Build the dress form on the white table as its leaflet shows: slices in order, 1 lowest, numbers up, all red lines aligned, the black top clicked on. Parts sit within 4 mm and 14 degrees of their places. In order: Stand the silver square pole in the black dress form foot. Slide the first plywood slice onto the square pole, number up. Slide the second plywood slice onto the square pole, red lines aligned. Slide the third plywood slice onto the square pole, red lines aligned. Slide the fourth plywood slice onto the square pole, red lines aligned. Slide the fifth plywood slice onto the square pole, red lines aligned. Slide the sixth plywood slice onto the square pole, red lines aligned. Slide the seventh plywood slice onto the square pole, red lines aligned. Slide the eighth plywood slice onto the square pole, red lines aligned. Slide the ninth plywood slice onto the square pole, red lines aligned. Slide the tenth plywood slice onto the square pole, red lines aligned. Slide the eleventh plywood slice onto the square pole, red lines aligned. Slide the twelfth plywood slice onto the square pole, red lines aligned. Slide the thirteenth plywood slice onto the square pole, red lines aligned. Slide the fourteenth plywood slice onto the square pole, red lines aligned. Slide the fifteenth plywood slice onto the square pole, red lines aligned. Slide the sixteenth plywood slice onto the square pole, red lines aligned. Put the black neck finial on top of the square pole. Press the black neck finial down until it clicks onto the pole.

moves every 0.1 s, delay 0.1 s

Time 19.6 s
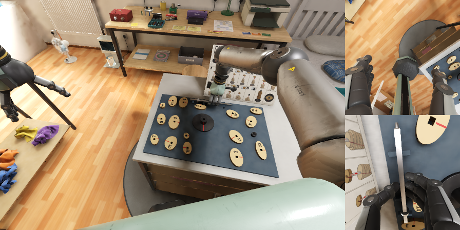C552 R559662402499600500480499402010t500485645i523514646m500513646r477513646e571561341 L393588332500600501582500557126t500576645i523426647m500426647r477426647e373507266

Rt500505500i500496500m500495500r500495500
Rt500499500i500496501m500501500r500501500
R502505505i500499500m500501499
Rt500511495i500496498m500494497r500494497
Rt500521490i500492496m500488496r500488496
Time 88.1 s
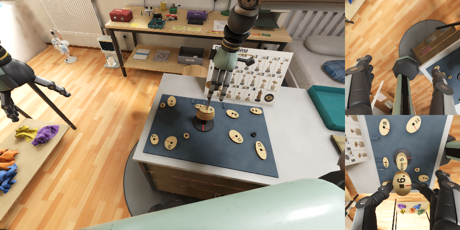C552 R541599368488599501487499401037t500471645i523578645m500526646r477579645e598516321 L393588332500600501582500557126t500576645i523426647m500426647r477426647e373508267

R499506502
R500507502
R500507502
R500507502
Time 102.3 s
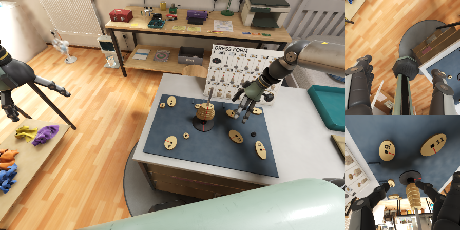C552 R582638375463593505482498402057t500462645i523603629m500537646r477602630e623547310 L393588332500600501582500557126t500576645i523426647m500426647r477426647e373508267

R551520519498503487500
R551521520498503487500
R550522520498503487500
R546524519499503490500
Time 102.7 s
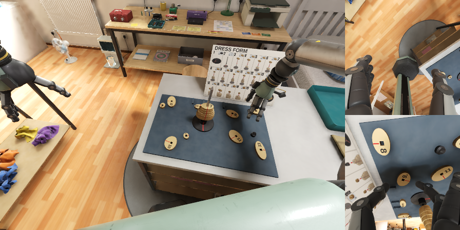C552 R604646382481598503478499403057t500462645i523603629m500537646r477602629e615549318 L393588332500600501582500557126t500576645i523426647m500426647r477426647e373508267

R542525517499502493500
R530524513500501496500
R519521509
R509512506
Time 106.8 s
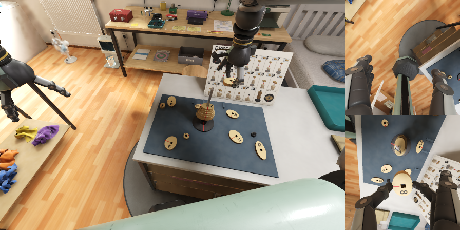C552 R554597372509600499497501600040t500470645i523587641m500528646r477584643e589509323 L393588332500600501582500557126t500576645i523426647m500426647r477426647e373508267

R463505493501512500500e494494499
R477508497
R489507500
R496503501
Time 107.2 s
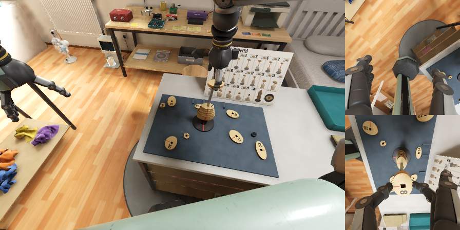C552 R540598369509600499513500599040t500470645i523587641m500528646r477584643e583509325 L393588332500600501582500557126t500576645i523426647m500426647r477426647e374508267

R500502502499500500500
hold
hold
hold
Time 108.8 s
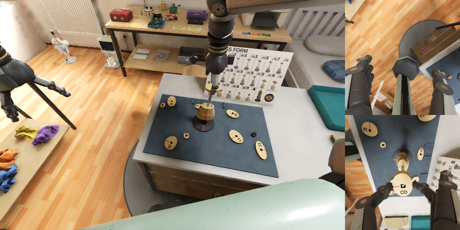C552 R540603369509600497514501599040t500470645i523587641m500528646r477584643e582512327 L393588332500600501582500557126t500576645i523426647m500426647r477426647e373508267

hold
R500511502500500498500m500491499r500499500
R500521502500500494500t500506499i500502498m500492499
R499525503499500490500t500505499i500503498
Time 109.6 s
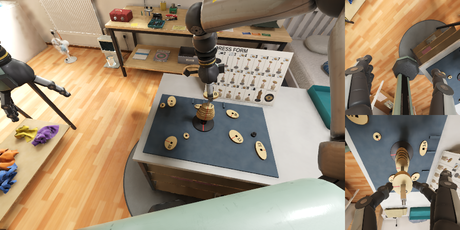C552 R540614368529596495514501599040t500470645i523588641m500529647r477582643e567516333 L393588332500600501582500557126t500576645i523426647m500426647r477426647e373508267

R498523502498500484500r500501499e460501501
R498524503499500486500r500502499e465506501
R499526503499500489500e477510501
R500523503499500494500i500502499
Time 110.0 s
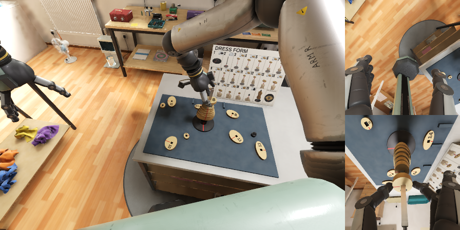C552 R539623369550586493513500599041t500470645i523592638m500529647r477584642e546522336 L393588332500600501582500557126t500576645i523426647m500426647r477426647e374508267

R501518503
R501511502
hold
hold
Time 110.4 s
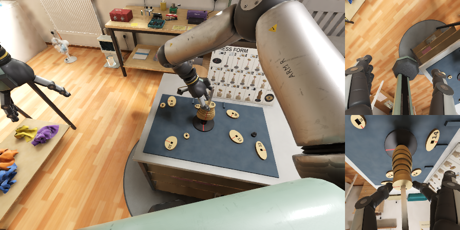C552 R539630368554584492513500599041t500470645i523592638m500529647r477586641e540528337 L393587332500600501582500557126t500576645i523426647m500426647r477426647e374508267

hold
hold
hold
R501503503
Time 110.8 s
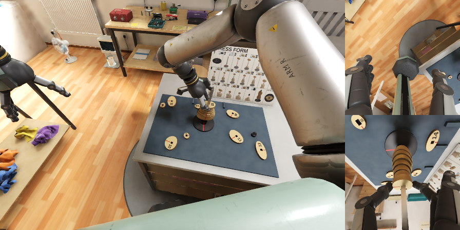C552 R539630368554584493513500599041t500470645i523592638m500529647r477586641e541528338 L393588332500600501582499557126t500576645i523426647m500426647r477426647e374508267

hold
R501503503
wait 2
Rt500502499i500501499m500496499
R500503502t500499500i500501500m500499500
Rm500501500
R500503503i500501499m500501500
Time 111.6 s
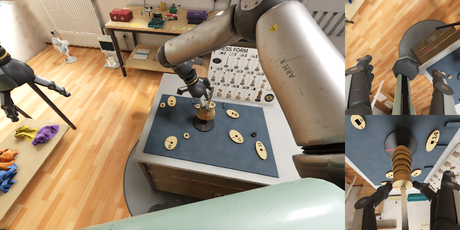C552 R539630368554584493513500599043t500469645i523591639m500529647r477586641e541528338 L393588332500600501582499557126t500576645i523426647m500426647r477426647e374508267

Rt500499500m500501500
R499499503m500502500
R492484504t500494500i500501500m500505500r500501499
R484465505t500492500i500506496m500508500r500509494e496462486
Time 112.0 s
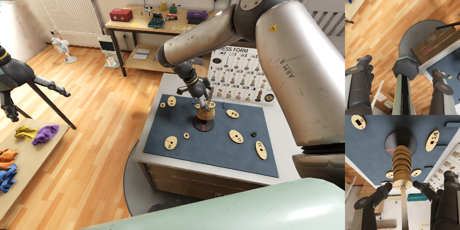C552 R538627369554584492513500599047t500467645i523592638m500532647r477586641e540527337 L393588332500600501582500557126t500576645i523426647m500426647r477426647e373508267

R479451506498498501500t500491500i500507494m500509500r500512491e489451478
R481447506496494502500i500507494m500506500r500512491e489447472
R493451508492487505500i500507494r500509493e504448473
R509457510488480507500i500507494r500505496e525452478
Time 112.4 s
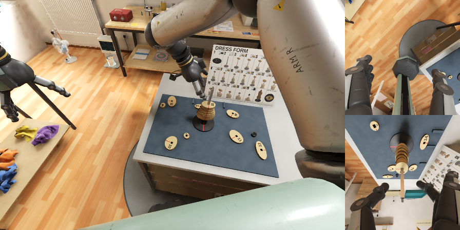C552 R531607370553585494505504600062t500460645i523596635m500539647r477598633e533515330 L393588332500600501582499557126t500576645i523426647m500426647r477426647e374508267

R530471513485472510500i500504496r500503498e551458484
R545486514483465512500i500504496e569466488
R550498513483462513500r500501499e578477489
R550503512485461513500i500502498e580486487
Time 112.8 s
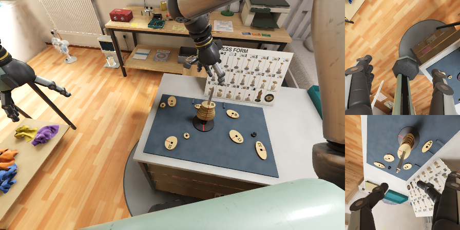C552 R547597375539592496452524585063t500459645i523599633m500540647r477602629e554502326 L393588332500600501582500557126t500576645i523426647m500426647r477426647e374508267

R549510511486460512500e579495486
R548516511488458511500e577503485
R544525511490458511500e574512484
R540532510492458511500i500503498r500503498e572523484
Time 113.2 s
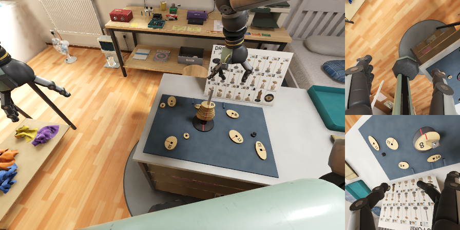C552 R567603379523597499409522536063t500459645i523597634m500540647r477599632e581507325 L393588332500600501582499557126t500576645i523426647m500426647r477426647e373508267

R534539509493457510500e569533484
R528544507495457510500i500504496r500503497e563538483
R523547506497457510500i500504497e556538481
R518550505499457509500e551541479
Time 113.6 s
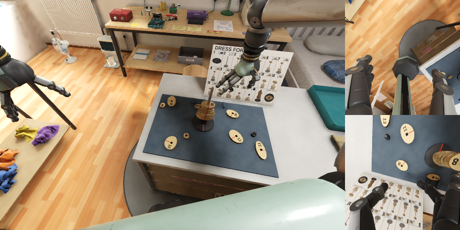C552 R579620381507600502404508473063t500459645i523601631m500540647r477602630e602525323 L393587332500600501582500557126t500576645i523426647m500426647r477426647e373508267

R514552504501458509500e545543479
R511553504502460508500e538542479
R508556504503468506500e530537481
R506557503502478505500e519528487
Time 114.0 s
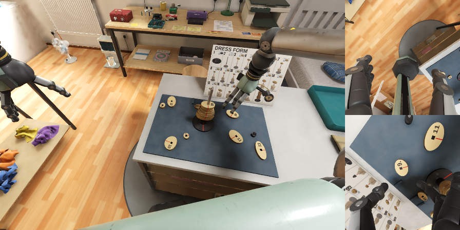C552 R583643382494600505434500425063t500459645i523602629m500540647r477603629e611544321 L393588332500600501582500557126t500576645i523426647m500426647r477426647e373508267

R503545502501488503500
R500532502
R500517502
hold
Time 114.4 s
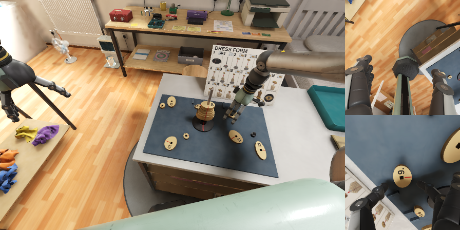C552 R584657382491599505442499419063t500459645i523602629m500540647r477603629e610551322 L393588332500600501582500557126t500576645i523426647m500426647r477426647e373508267

hold
hold
R500502502
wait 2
R499502502
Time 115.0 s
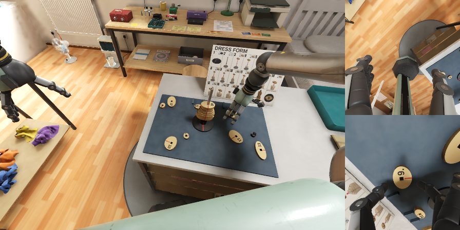C552 R584657382491599506442499419063t500459645i523602629m500540647r477603629e610551322 L393588332500600501582500557126t500576645i523426647m500426647r477426647e373508267

hold
hold
hold
R501509502t500503500m500496500
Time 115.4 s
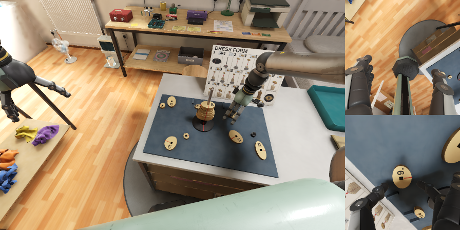C552 R584657382491599506442499419063t500459645i523602629m500540647r477603629e610551322 L393588332500600501582500557126t500576645i523426647m500426647r477426647e373508267

R501517502t500505500m500495500
R501519502m500495500
R500515502t500505500m500495500
R500511502t500505500m500495500
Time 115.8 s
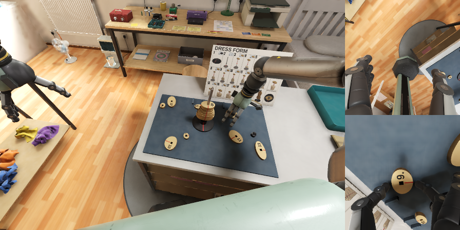C552 R584663382491599505442499419054t500463645i523602629m500535647r477603629e609554323 L393588332500600501582500557126t500576645i523426647m500426647r477426647e373508267

R500508502t500505500m500494500
Rt500505500m500494500
Rt500501500m500498499
Rt500504499i500498502m500493498r500498502
R500500502t500506499i500494505m500489497r500494505
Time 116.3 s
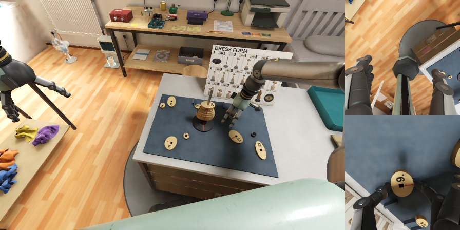C552 R584665382491599506442499419048t500466645i523602629m500532647r477602629e609555324 L393588332500600501582500557126t500576645i523426647m500426647r477426647e373508267

R498485501500499500500r500494505
R494466501500498500500t500507499i500494505m500489498r500494505
R488452499500495500500i500494505m500490498r500494505
R485447496500492499500i500493505r500493505
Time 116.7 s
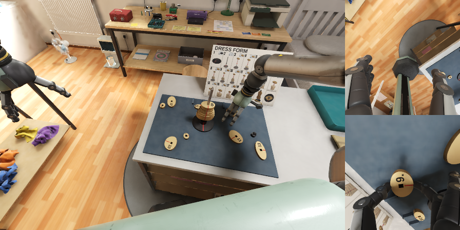C552 R583657382490599506443499418046t500466645i523597634m500530646r477597634e611551322 L393588332500600501582500557126t500576645i523426647m500426647r477426647e373508267

R481446496499490499500i500494504r500493505
R480447496499489500500i500496503r500493504
R479447496499488500500i500495503r500494504
R477446495499487500500e507472486
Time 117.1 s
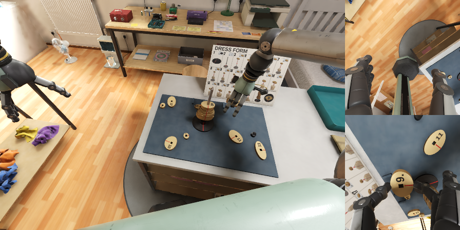C552 R574630379490599505457500410046t500466645i523590640m500530646r477587641e613539319 L393588332500600501582500557126t500576645i523426647m500426647r477426647e373508267

R475448495499487500500i500498501r500496502e502465487
R472450494499488500500i500498501r500498501e499463488
R467452492499488500500e496462488
R463458490499488500500i500497501r500498501e493462488
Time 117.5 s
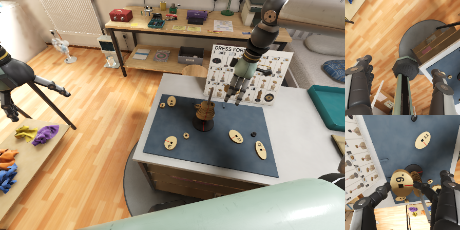C552 R562607376489599503475500403046t500466645i523585642m500530646r477583643e607524319 L393588332500600501582500557126t500576645i523426647m500426647r477426647e373508267

R458472489499491500500e491468490
R456487489499494500500i500497501e493479494
R464500491i500496502e498490496
R477507495
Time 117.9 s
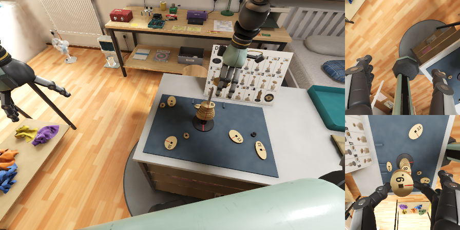C552 R545597370489599501487500401046t500466645i523582643m500530646r477582644e599515321 L393588332500600501582500557126t500576645i523426647m500426647r477426647e373508267

R489507499
R497503501
hold
hold
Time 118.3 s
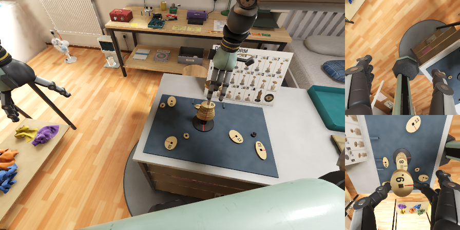C552 R541599368489599501487499401046t500466645i523579645m500530646r477582644e598516321 L393588332500600501582500557126t500576645i523426647m500426647r477426647e373508267

hold
hold
R499503502
R499505501500502500500
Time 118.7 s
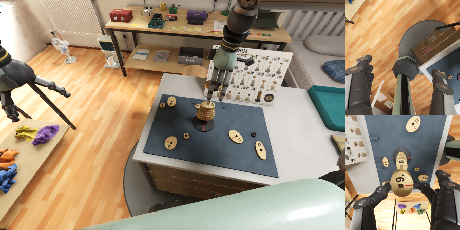C552 R541598368489599501487499401046t500466645i523579645m500530646r477582644e598516321 L393588332500600501582500557126t500576645i523426647m500426647r477426647e373508267

R499506501501503500500
R499506501
R500507502
R500507502
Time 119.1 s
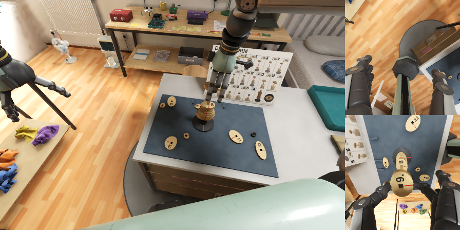C552 R540601368489599502484501401046t500466645i523579645m500530646r477582644e599517322 L393588332500600501582500557126t500576645i523426647m500426647r477426647e373508267

R500507502
R500507502
R500506502
R500504502
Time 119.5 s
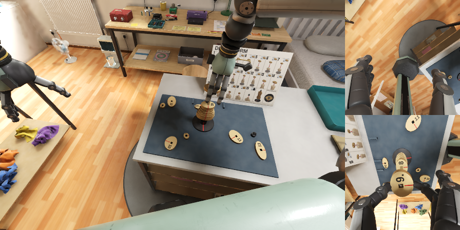C552 R540603368489599502484500401046t500466645i523579645m500530646r477582644e599518322 L393588332500600501582500557126t500576645i523426647m500426647r477426647e373508267

hold
hold
R500512502500500504500
R501523502501499508500t500506499m500492499
R502528502501499512500i500501499r500500499
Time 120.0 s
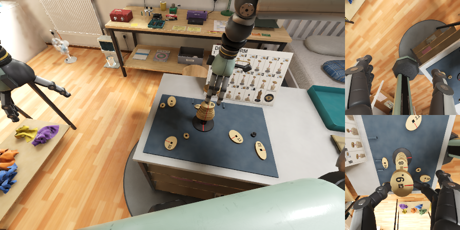C552 R541606368485599503485500401046t500466645i523579645m500530646r477582644e603522322 L393588332500600501582499557126t500576645i523426647m500426647r477426647e374508267

R503525502502499516500i500503498m500493499r500501499
R503524501502499518500i500504498
R502524501502500519500t500505499i500504498r500502499
R502524501502500518500i500503498r500502499
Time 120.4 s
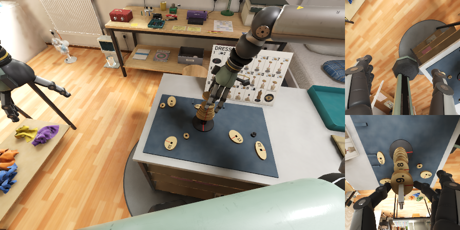C552 R541615368466594505486500401047t500466645i523581643m500531647r477582643e613531317 L393588332500600501582500557126t500576645i523426647m500426647r477426647e373508267

R502523502503499517500i500503499r500502499
R502520502502500512500i500502499m500493499r500502499
R502518502501500506500r500502499
R500512502i500501499
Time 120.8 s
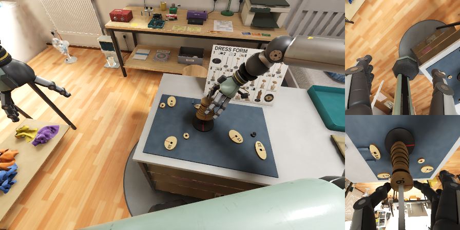C552 R541625368445583508486500401047t500466645i523585642m500531647r477584642e622543310 L393588332500600501582500557126t500576645i523426647m500426647r477426647e373508267

R500506502500500501500
R500502502
hold
Rt500503499m500495499
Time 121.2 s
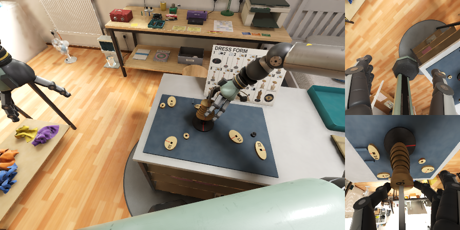C552 R542627368443582508487500401047t500467645i523586641m500531647r477585642e623544310 L393588332500600501582500557126t500576645i523426647m500426647r477426647e373508267

Rt500501500m500498500
R500502502t500499500m500501500
hold
Rt500499500m500501500
Rt500499500m500501500
R503502501t500496500m500503500
R518499498499502499500t500493500i500505497m500507500r500506497
R534497494497504499500t500491500i500510494m500509500r500511493
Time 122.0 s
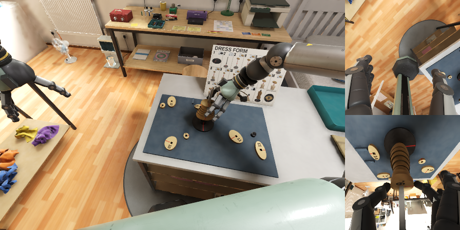C552 R542627368443582508487500401051t500464645i523586641m500533647r477585642e623544309 L393588332500600501582500557126t500576645i523426647m500426647r477426647e373508267

R542500485492510498500i500511493m500508500r500511492
R540505478488516495500t500495500i500510492r500508494
R521510471486522493500i500507494r500507494
R498514468484525492500i500505496r500505496
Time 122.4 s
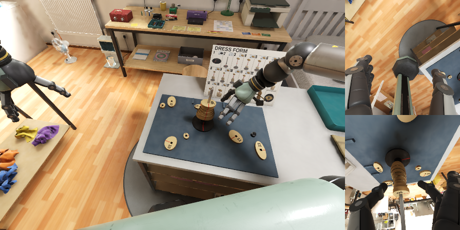C552 R558626361448585508472491404068t500456645i523597634m500542647r477597634e630546299 L393588332500600501582500557126t500576645i523426647m500426647r477426647e373508267

R477517471483529491500
R462517476483532491500i500501499r500504496
R455517482484533490500r500502498
R452517487486534490500r500502498e471486538
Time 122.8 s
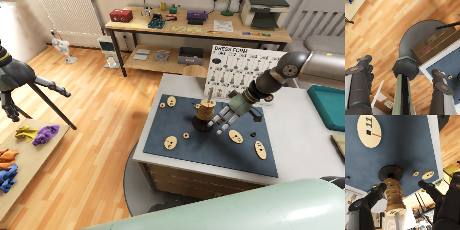C552 R549634347463593505429476434070t500455645i523602630m500543647r477601631e625545306 L393588333500600501582500557126t500576645i523426647m500426647r477426647e373508268

R452517491488534490500r500503497
R452516492489535490500
R451516492491536490500
R450517493492536490500e436496540
